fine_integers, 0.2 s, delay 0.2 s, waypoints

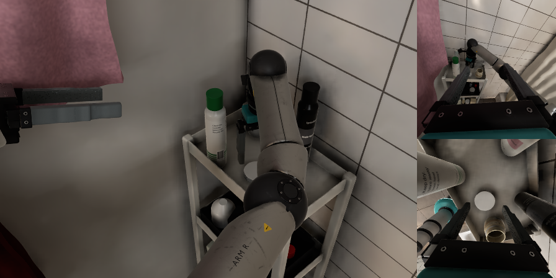R 550 -291 66, 2 1 -100, 36 -93 0, 76. L 306 -82 395, 51 -81 -29, -74 -59 33, 80. Camera -66 -278 697, 72 12 -69, 12 -99 -4
55002,-29112,6581,-30853,-5664,-339,7632,30583,-8164,39470,19480,-6588,11841,8000

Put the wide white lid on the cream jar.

55114,-28971,5883,-30820,-5881,-204,7632,30568,-8165,39558,19476,-6594,11838,8000
